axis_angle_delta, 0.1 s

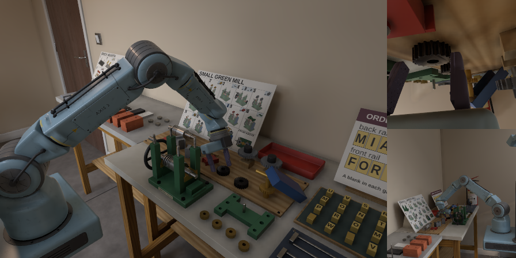R 609 -224 885, -12 -48 -87, 97 -26 1, 56. Base. Camera 0 -670 1369, 64 64 -42, 71 -71 -1

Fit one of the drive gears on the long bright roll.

position: -0.3 -0.3 -0.8
base: 0.0 0.0 0.0
